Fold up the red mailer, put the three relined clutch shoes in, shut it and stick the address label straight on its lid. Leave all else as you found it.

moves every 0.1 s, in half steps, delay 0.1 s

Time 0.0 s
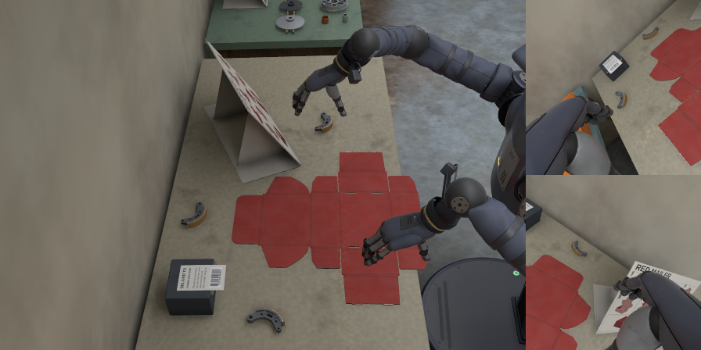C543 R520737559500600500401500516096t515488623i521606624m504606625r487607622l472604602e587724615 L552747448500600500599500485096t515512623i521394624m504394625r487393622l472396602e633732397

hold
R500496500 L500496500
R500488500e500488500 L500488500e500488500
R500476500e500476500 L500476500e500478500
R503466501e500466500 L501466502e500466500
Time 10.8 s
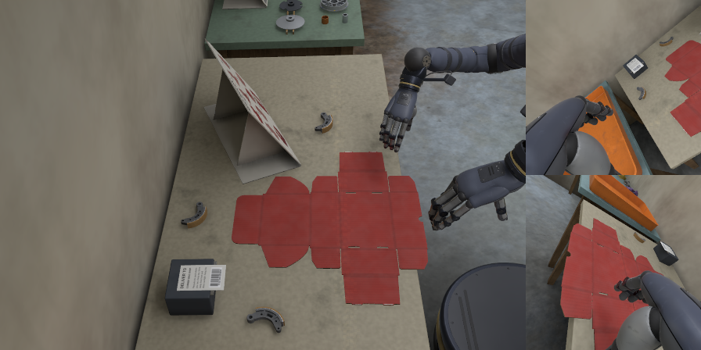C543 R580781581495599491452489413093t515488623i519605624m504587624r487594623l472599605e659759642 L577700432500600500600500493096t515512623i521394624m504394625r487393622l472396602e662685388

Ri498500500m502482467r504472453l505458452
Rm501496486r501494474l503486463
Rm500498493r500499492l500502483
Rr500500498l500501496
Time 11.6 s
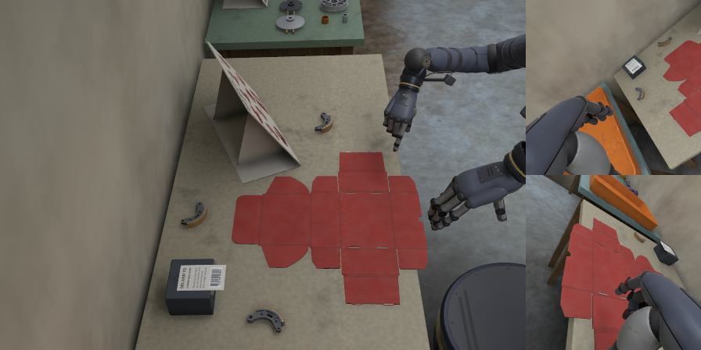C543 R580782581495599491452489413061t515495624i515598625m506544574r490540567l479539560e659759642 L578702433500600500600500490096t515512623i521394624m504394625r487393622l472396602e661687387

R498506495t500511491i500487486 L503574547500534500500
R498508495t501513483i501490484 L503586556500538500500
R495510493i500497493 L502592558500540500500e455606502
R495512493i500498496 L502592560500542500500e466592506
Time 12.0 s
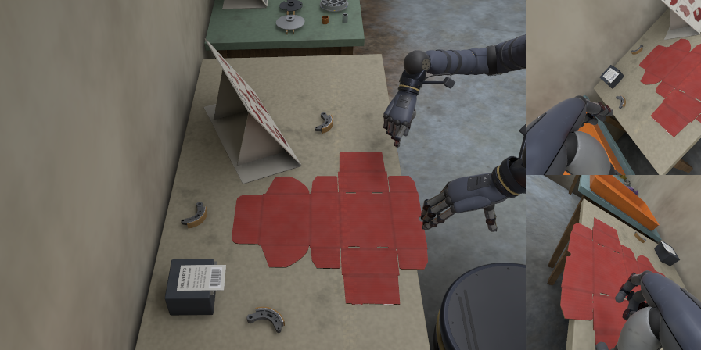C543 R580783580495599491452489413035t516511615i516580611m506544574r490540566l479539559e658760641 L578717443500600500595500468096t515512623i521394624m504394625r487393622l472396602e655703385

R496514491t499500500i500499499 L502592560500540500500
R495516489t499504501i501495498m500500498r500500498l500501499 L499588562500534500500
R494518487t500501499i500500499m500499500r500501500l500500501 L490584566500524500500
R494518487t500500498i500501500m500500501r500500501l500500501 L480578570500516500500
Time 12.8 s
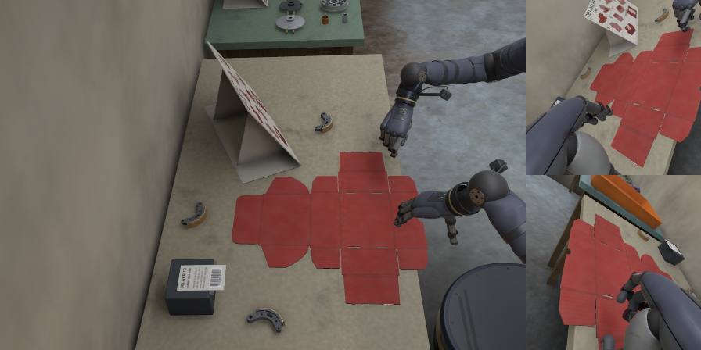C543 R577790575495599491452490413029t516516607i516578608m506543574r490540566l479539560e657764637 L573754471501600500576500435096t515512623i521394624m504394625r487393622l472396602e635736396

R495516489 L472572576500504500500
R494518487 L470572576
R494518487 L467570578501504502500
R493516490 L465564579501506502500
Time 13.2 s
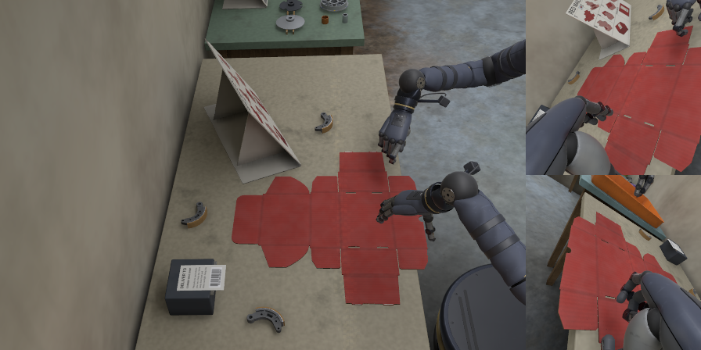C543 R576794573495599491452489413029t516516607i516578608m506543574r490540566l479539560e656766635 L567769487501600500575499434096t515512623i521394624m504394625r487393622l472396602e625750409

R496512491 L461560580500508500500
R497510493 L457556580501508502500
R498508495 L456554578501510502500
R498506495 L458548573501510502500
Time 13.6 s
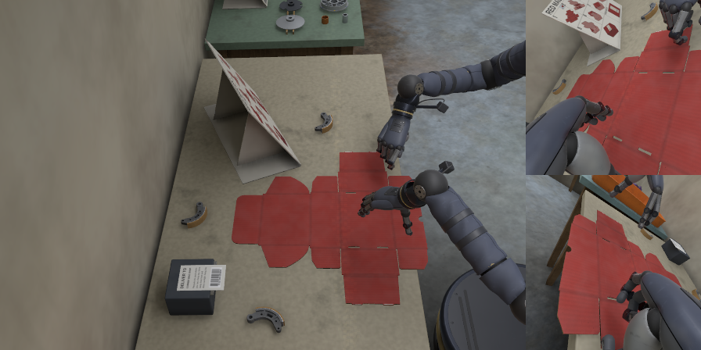C543 R575797571495599491452489413029t516516607i516578608m506543574r490540566l479539560e655768633 L558783505501600500571500430096t515512623i521394624m504394625r487393622l472396602e617759424

R498506496 L464538562501508502500
R498506496 L475528544500506500500
R498506496 L484516524500504500500
hold
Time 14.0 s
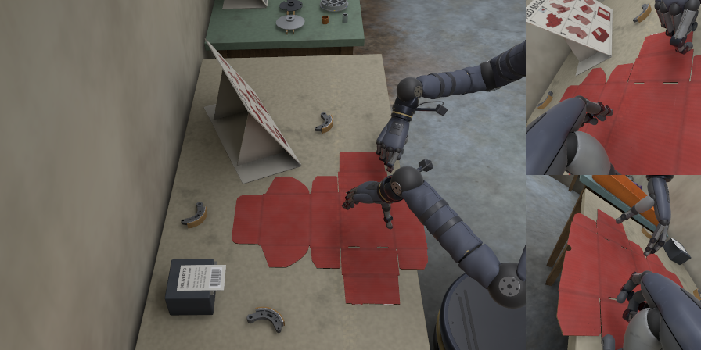C543 R574799570495599491452489413029t516516607i516578608m506543574r490540566l479539560e655768632 L550792518501600500566499425096t515512623i521394624m504394625r487393622l472396602e611762437

L498500501501500502500
hold
hold
R500508500 L499516498
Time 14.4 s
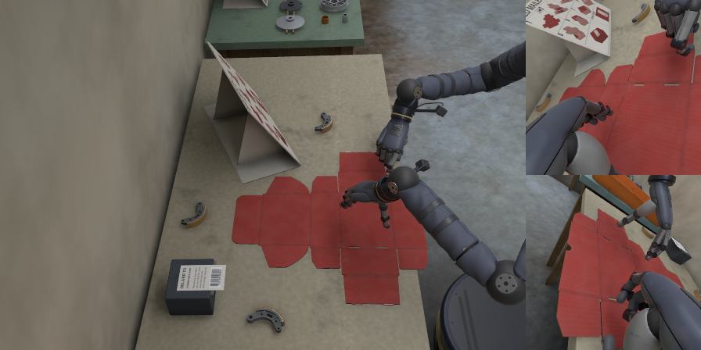C543 R574799569495599491452489413029t516516607i516578608m506543574r490540566l479539560e655768632 L550792519500600500566500425096t515512623i521394624m504394625r487393622l472396602e610762438

R499520498 L499536498
R499530498 L501556497
R498532501 L498562496
R498528501 L497552499
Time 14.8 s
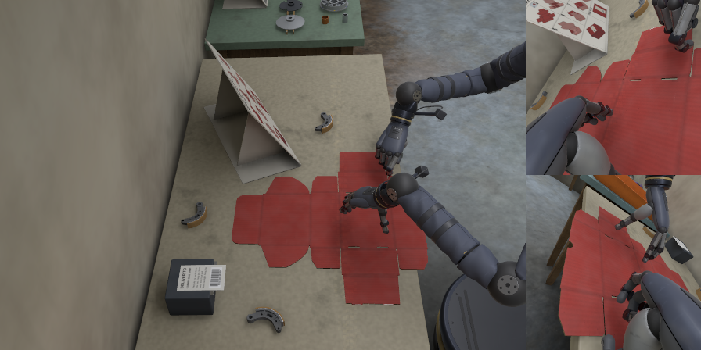C543 R574803569495599491452489413029t516516607i516578608m506543574r490540566l479539560e655769631 L550799519500600500566500425096t515512623i521394624m504394625r487393622l472396602e612764439

R500518500 L500538500
R500508500 L500528500
L502524499
R500500500 L502526499
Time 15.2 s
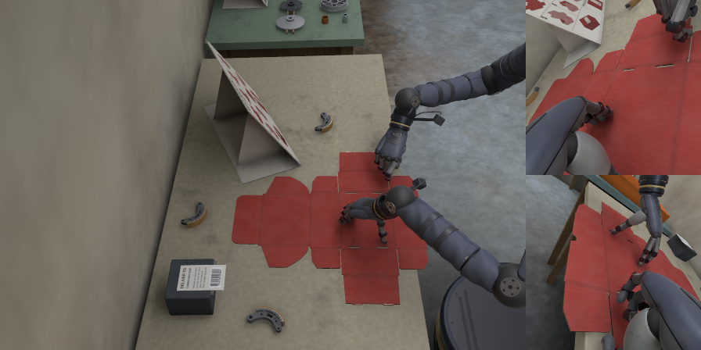C543 R574807569495599491452489413029t516516607i516578608m506543574r490540566l479539560e656770630 L549808519499600500566501425096t515512623i521394624m504395625r487393622l472396602e615767439

L501526497
L501526497
Lm500498501
Lm500497502
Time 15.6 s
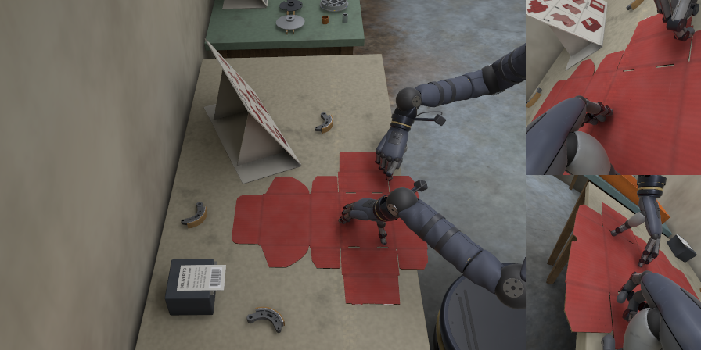C543 R574807569495599491452489413029t516516607i516578608m506543574r490540566l479539560e656770630 L549808519497600502566503425096t515513623i521394624m504395624r487393622l472396602e616767439

hold
Lt500498501m500496502
hold
R494502501
R492502501 Lm500495501
hold
Lt501498501m500494500
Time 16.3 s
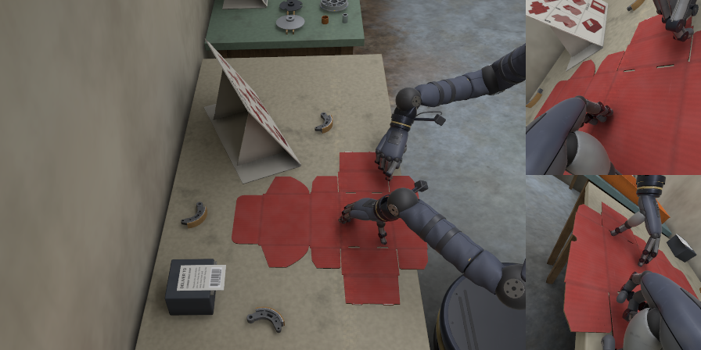C543 R574807569495599491452489413029t516516607i516578608m506543574r490540566l479539560e656770630 L549808519497600502566504425096t515513623i521394624m504395626r487393622l472396602e616767439

R496504502
Lm500494500
R496510502 Lm500494500
R495524504
R495532502 Lm500493500
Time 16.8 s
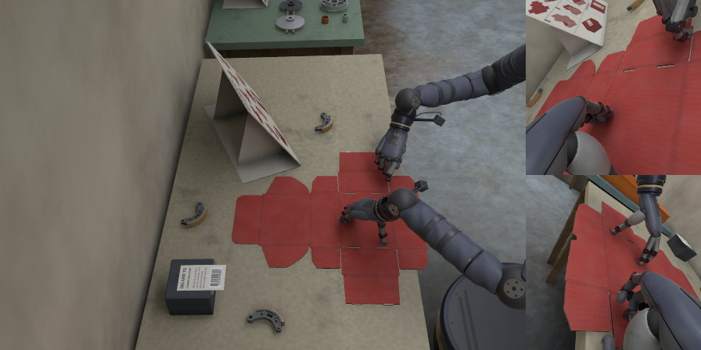C543 R574808569495599491452489413029t516516607i516578608m506543574r490540566l479539560e656770630 L549808519497600502566504425096t515512623i521394624m504395626r487393622l472396602e616767439

R495526498
R496518491
R496510486
R496506482
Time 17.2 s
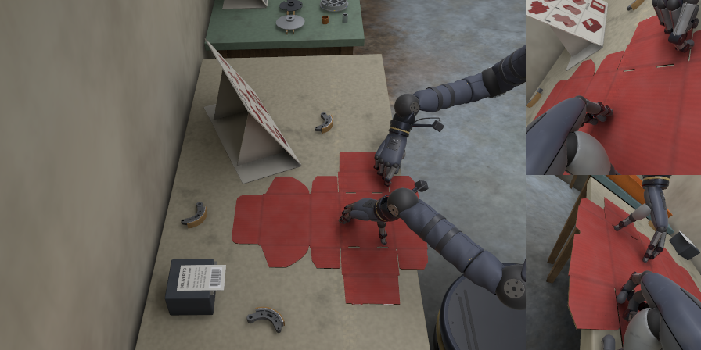C543 R574812568494599491452489413029t515516607i516578608m506543574r490540566l479539560e656771628 L549808519497600502566504425096t515512623i521394624m504395626r487393622l472396602e616767439

R496506480 Lm500493500
R495506483
R495504485 Lm500492499
R495498485t502502500 Lt501498501m500493499
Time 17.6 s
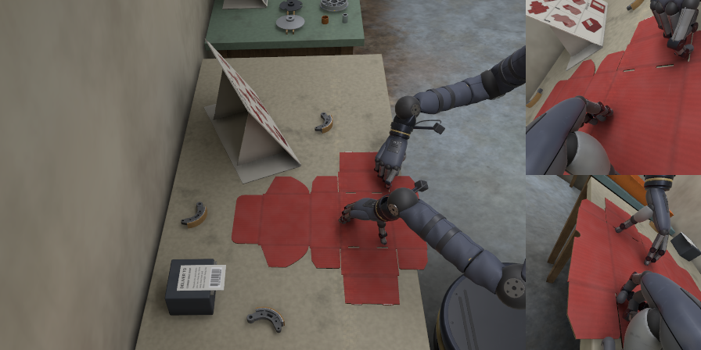C543 R574812566495599492452490413031t515514607i516578608m506543574r490540566l479539560e655772627 L549808519497600502566504425096t514512623i521394624m504393625r487393622l472396602e616767439

R496488486
R495476489t502503499
R495466489e491500495 Lt505498501m500500501
R496462482t501504498 Lt506498501m500501501
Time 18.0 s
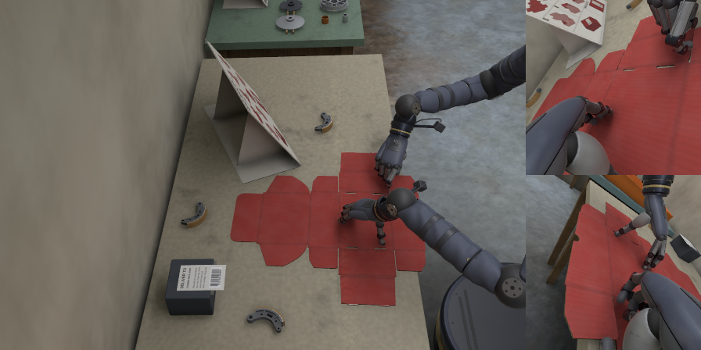C543 R573808565495599491452490413032t516514608i516578608m506543574r490540566l479539560e654772627 L549808519497600501566503425096t511512623i521394624m504388624r487393622l472396602e615767439

R495460474 Lt507498501m500502502
R494462466t501505497 Lm501503502
R493466455 Lt508497501m501504502
R493474444t500504498 Lt509497501m501506502
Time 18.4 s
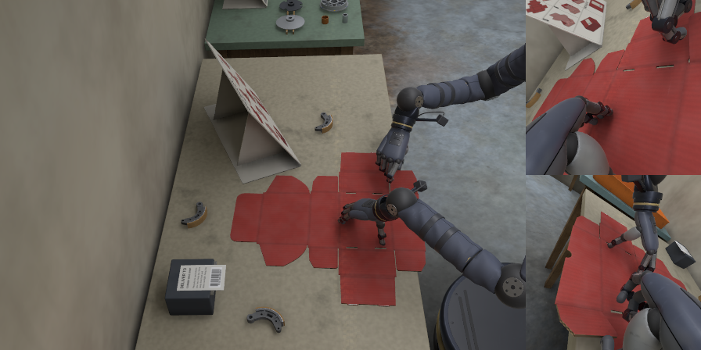C543 R573799560495599491452490413029t517516607i516578608m506543574r490540566l479539560e651772626 L549808519497600501566503425096t512513622i521394624m503388624r487393622l472396602e615767439

R492486436 Lm501507502
R491502434 Lt509497502m501508502
R492518436t499499500 Lt510496502m501509502
R493530444t499497501 Lm500510503
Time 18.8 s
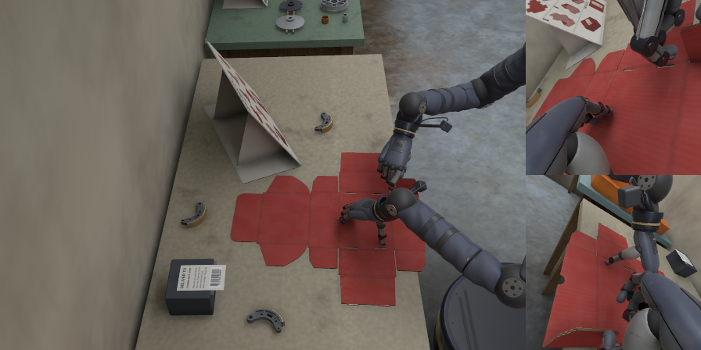C543 R572796547495599491452490413025t517520605i516578608m506543574r490540566l479539560e645774619 L548808519497600501565503424096t513513622i521394624m504388624r487393622l472396602e615767439

R493536450t499497501 Lm500511503
R496540460t499497501 Lt509495502m500511503
R497542473 Lt509495502m500512503
R497538484t500498500 Lm500513503
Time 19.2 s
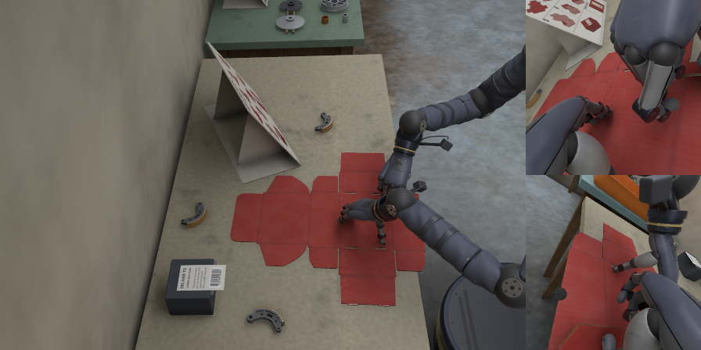C543 R571804537495599491452490413029t516517607i516578608m506543574r490540566l479539560e643777611 L548808519497600501565503424096t514513623i521394624m504389624r487393622l472396602e615767439

R499530492 Lt509495502m500514503
R499510503
R499480513 Lt509494502m500515503
R499452529 Lm500516502
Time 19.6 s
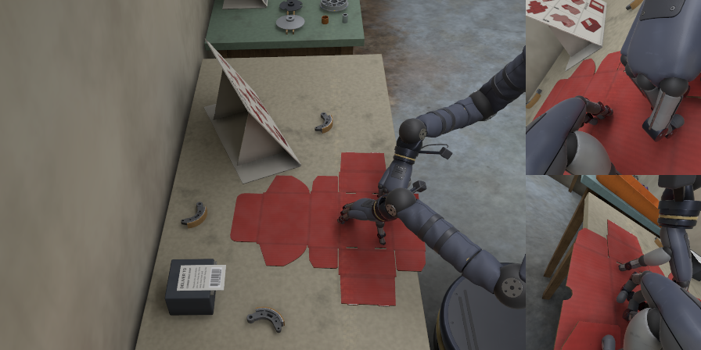C543 R572808536495599491452490413030t516516607i516578608m506543574r490540566l479539560e644778610 L548808519497600502565503424096t515513623i521394624m504390625r487393622l472396602e615767439

R500434546
R493432560e493478538 Lm500517502
R482448569 Lt508493502m500517503
R460470568t501500500 Lm500517503
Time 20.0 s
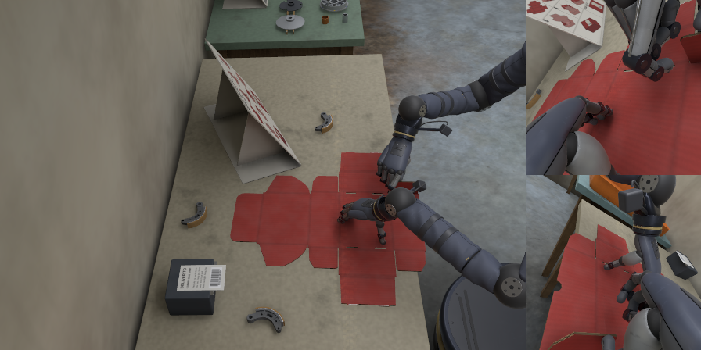C543 R571794547494599491452489413030t516516607i516578608m506543574r490540566l479539560e643775616 L548808519497600502565503424096t516514623i521394624m504392624r487393622l472396602e615767439

R433488562 Lt507493502m500517503
R415498555 Lt506493502
R408502554 Lt505493502
R408508549 Lt504493502
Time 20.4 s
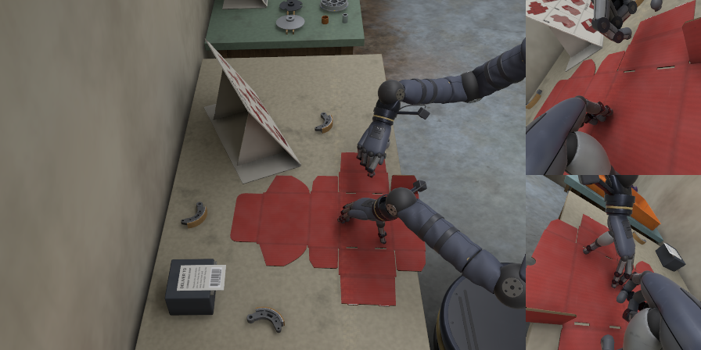C543 R557792560495599491452489413030t517516607i516578608m506543574r490540566l479539560e637769621 L548808519497600502565504424096t518512623i521394624m504395625r487393622l472396602e615767439

R408518540 Lt504492502
R408526534 Lt503492502
R406532530 Lm501514502
R409538527 Lt503492502
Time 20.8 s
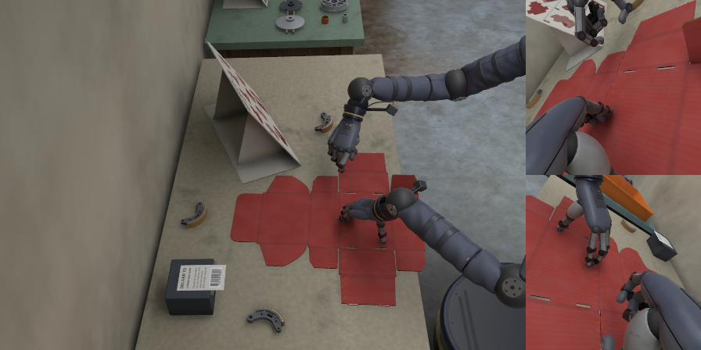C543 R537795568495599490452489413030t517516607i516578608m506543574r490540566l479539560e625763616 L548808519497600502565504424096t517512623i521394624m504394625r487393622l472396602e615767439

R416542524 Lt502492502
R438542518 Lt502491502
R467538510 Lm501513502
R489530505 Lt501491502
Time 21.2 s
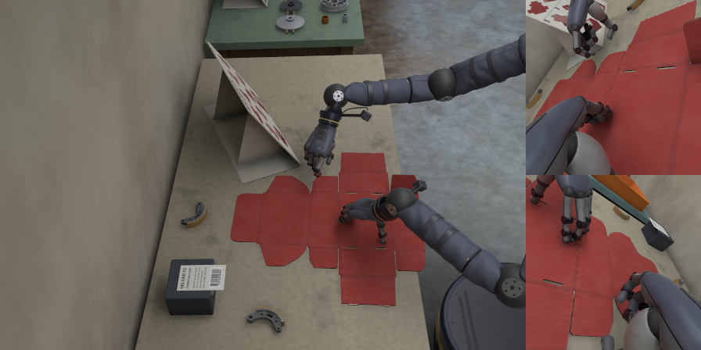C543 R523803573495599490452489413030t517516607i516578608m506543574r490540566l479539560e612756607 L548808519497600502566504425096t517512623i521394624m504394625r487393622l472396602e615767439

Lt501490502
R496506502 Lt501491502
Lt500492502
Lt500494501
Lt500495501
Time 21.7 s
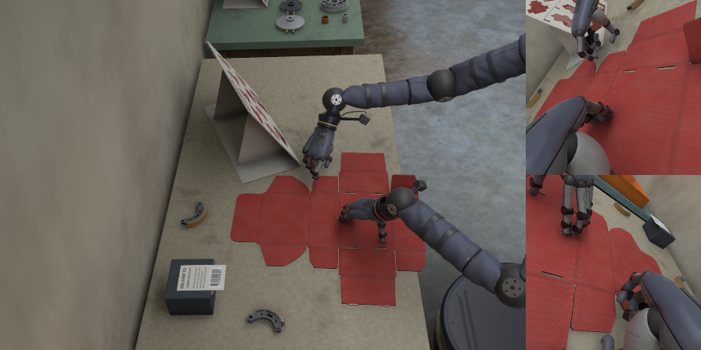C543 R522806573495599491452489413030t517516607i516578608m506543574r490540566l479539560e611755605 L548808519497600502566503425096t516512623i521394624m504394625r487393622l472396602e615767439

Lt499496500
hold
hold
Lm501513503
hold
Lm502512503
Lt499497501m502512502
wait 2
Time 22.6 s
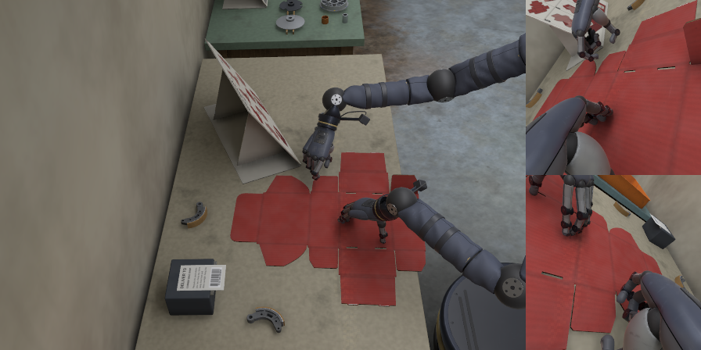C543 R522806573495599491452489413030t517516607i516578608m506543574r490540566l479539560e611755605 L548808520497600502566504425096t516512622i521394624m504394626r487393622l472396602e615767439

hold
Lm502511502
Lt498496501
Lm502510502
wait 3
Lm502510502
R498504501
R501518502502502499500 Lm502509502
R502536504502506499500 Lt498496501
R502538499499506498500
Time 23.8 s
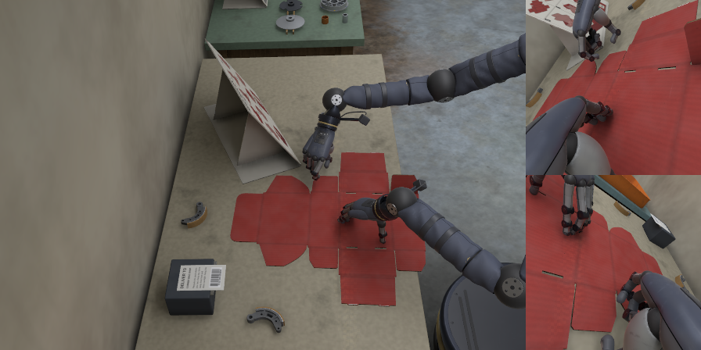C543 R522807573495599491452490413030t517516607i516578608m506543574r490540566l479539560e611756605 L548808520497600502566503425096t516511623i521394624m504394626r487393622l472396602e615767439

R499526494
R496512486 Lt498496500
R495508483t499500500
R496508480 Lm502509501
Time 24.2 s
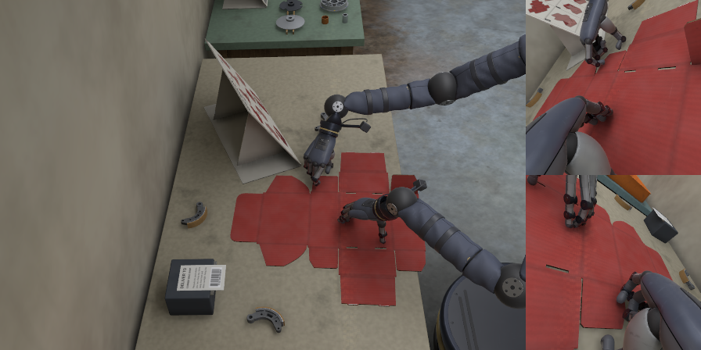C543 R523812572495599491449490414030t516516607i516578608m506543574r490540566l479539560e612757604 L548808519497600502566503425096t516511623i521394624m504394626r487393622l472396602e615767439

R496506482500500500500
R495506485 Lt497497501
R495504485t501501500
R496494486 L505526496
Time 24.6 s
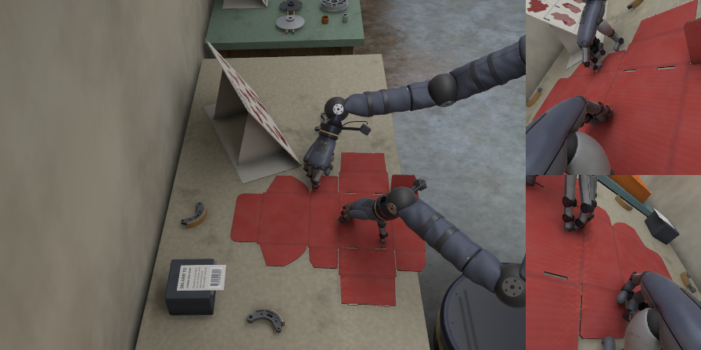C543 R522812570495600492449490414031t515514607i516578608m506543574r490540566l479539560e611757603 L549808520497600501566503425096t515511622i521394624m504394625r487393622l472396602e615767439

R496484486t502503499
R496472486 Lm503508503
R496464482t503504498 Lt499495501m503507503
R496460476t504504498 Lm503506503
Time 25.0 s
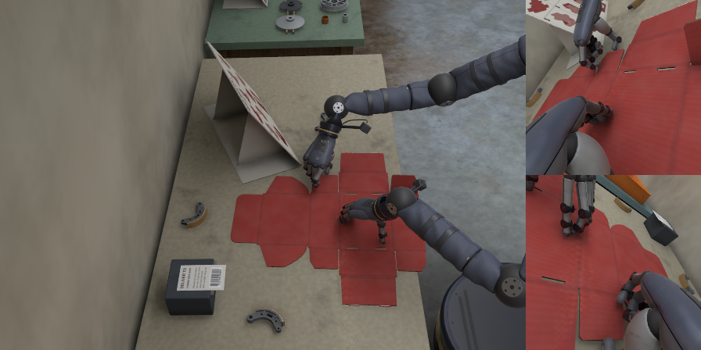C543 R522809569495600492449490414032t514514608i516578608m506543574r490540566l479539560e612757603 L548808520497600502567503425096t514512622i521394624m504396625r487393622l472396602e615767439

R494462467
R494466457t504504498 Lm502506502
R494472446 Lm502506502
R492484438 Lm502505502
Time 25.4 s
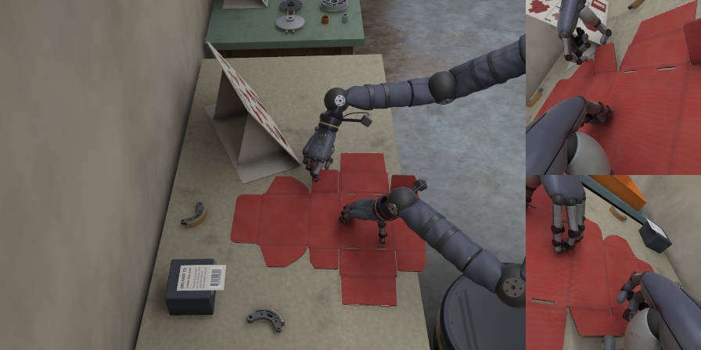C543 R522799564494599491449490414029t516517607i516578608m506543574r490540566l479539560e611756603 L549808519497600502567503425096t514511623i521394624m504395626r487393622l472396602e616767439

R491496434 Lt500497501
R491510434t501499500
R492524438t501498501
R494536446t500497501 Lt500497500
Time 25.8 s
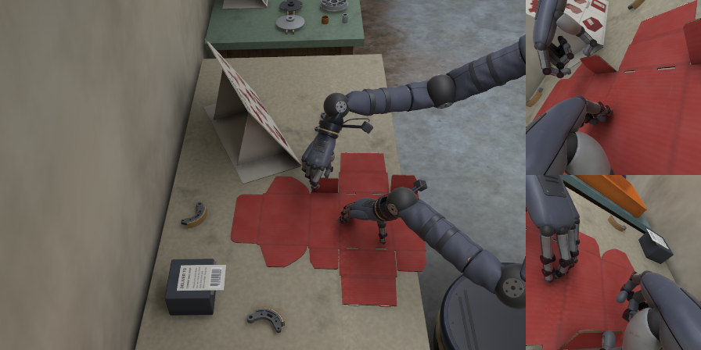C543 R520796551495599491450490414026t518520605i516578608m506543574r490540566l479539560e608755597 L549808519497600502567503425096t515510623i521394624m504395626r487393622l472396602e615767439

R494542457t500497501
R494544467t499497501 Lm502504501
R495544478t499498500
R494538487t499499500
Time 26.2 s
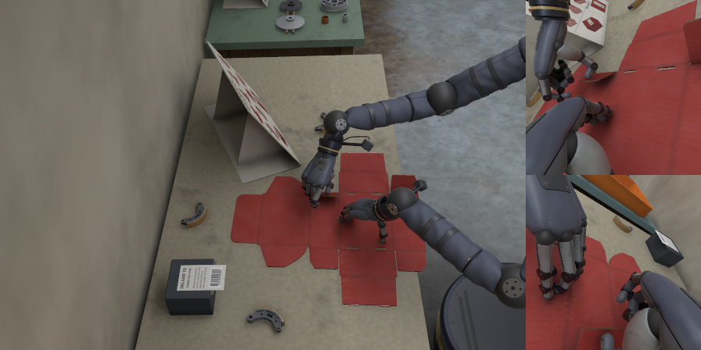C543 R520804541495599491449490414029t518516607i516578608m506543574r490540566l479539560e607756590 L549808519497600502566503425096t515510622i521394624m504394626r487393622l472396602e615767439

R495526493t499499500
R496498506t499499500 Lm502504502
R499468518t499500500
R501444537t499500500 Lm501504502
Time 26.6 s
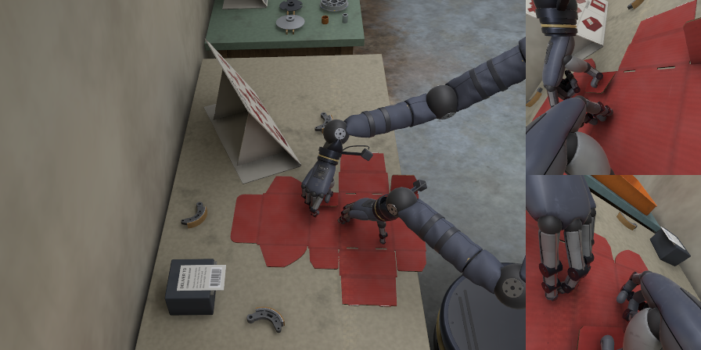C543 R520808540495599491449490414030t517515607i516578608m506543574r490540566l479539560e607756587 L548808519497600502566503425096t515511622i521394624m505394625r487393622l472396602e615767439

R503432556
R507440571t500501500 Lm501503502
R515456583
R526478589
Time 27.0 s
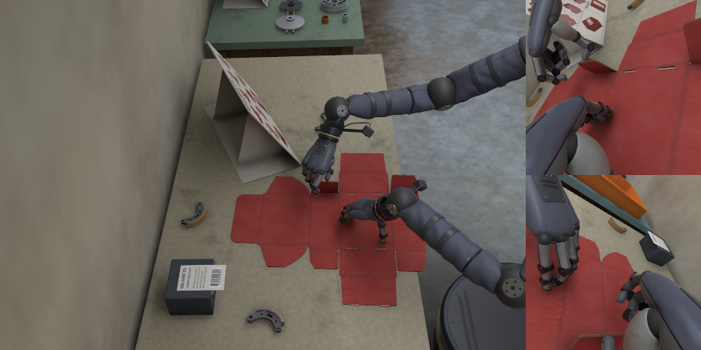C543 R521794550494599491449489414030t516515607i516578608m506543574r490540566l479539560e608756597 L549808519497600502566503425096t515511622i521394624m504394625r487393622l472396602e615767439

R536492591
R548508588 Lt500497501
R554516583
R560522576
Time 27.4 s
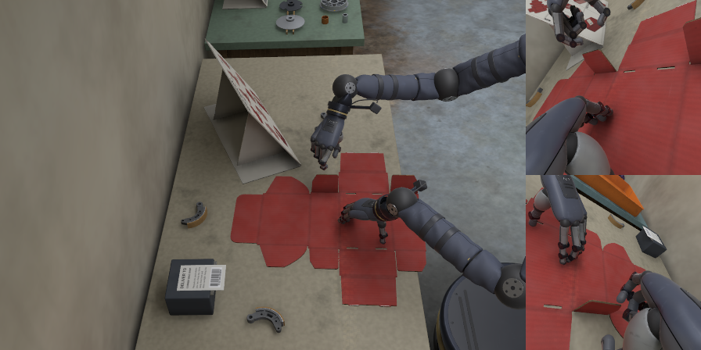C543 R529791570494599491449489414029t516516607i516578608m506543574r490540566l479539560e617759612 L549808519497600502566503425096t515511622i521394624m504394625r487393622l472396602e615767439

R562526576 Lm501502501
R563526575
R563528573e568504555 Lm501501501
R552534563
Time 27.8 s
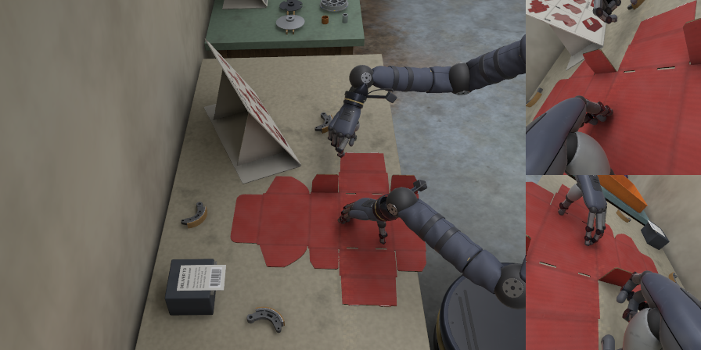C543 R543796586494599491449489414029t516516607i516578608m506543574r490540566l479539560e631763624 L548808519497600502566503425096t515511622i521394624m504395625r487393622l472396602e615767439

R535540550
R517542530
R504538514
R497526503 Lm502501502
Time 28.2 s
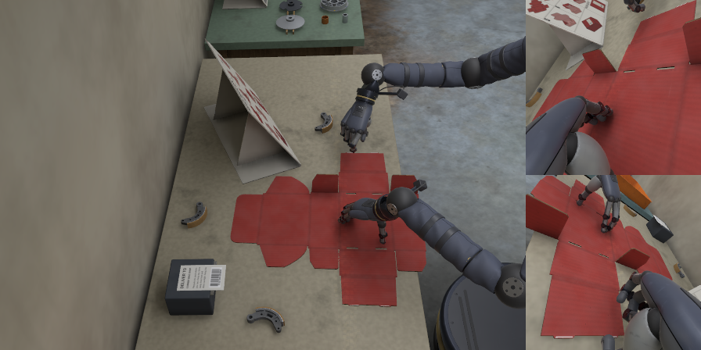C543 R552803597494599491449489414029t516516607i516578608m506543574r490540566l479539560e641764630 L549808519497600502566503425096t515511623i521394624m504394625r487393622l472396602e615767439

hold
Lt501497501m502500502
hold
Lm501500501
hold
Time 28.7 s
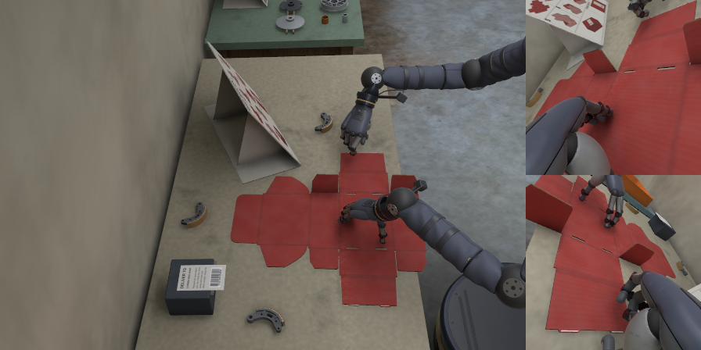C543 R552806597495599491449490414029t516516607i516578608m506543574r490540566l479539560e642765630 L549808519497600502566503425096t515510623i521394624m504394626r487393622l472396602e616767439

hold
hold
Lm501499501
hold
hold
Lm501499500
Lt501498500
hold
Lm501499501
Lt501497501
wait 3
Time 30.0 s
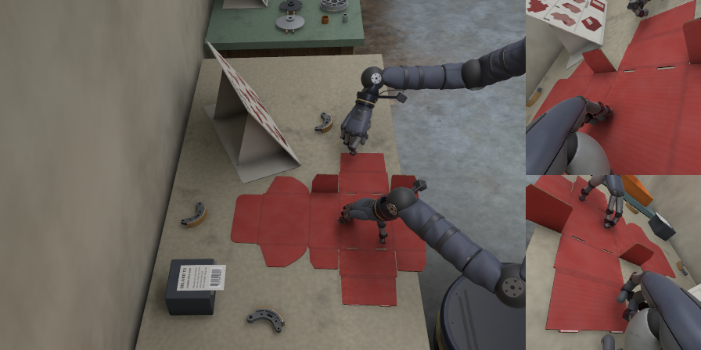C543 R552806597495599491449490414029t516516607i516578608m506543574r490540566l479539560e642764630 L549808519497600501566503425096t515510623i521394624m504394625r487393622l472396602e615767439

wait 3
R496522500
R494540501500498500500 Lt502497501
R494538496 Lm501498502
R494522492
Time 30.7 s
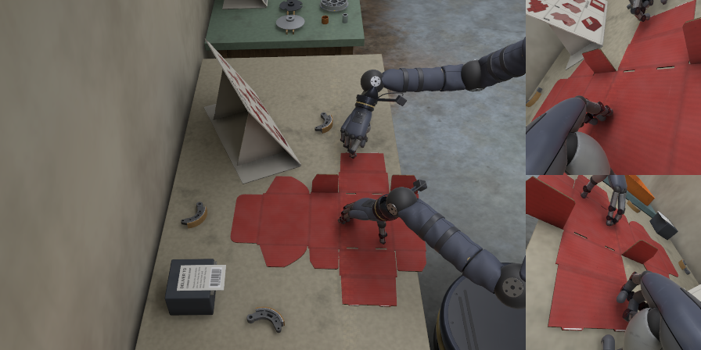C543 R552810597495599491450490414029t516516607i516578608m506543574r490540566l479539560e641765629 L549808519498600501566503425096t515510623i521394624m504394625r487393622l472396602e615767439

R496510486 Lt502498500
R497506484 Lm501498501
R495506483
R495506483 Lt502497501
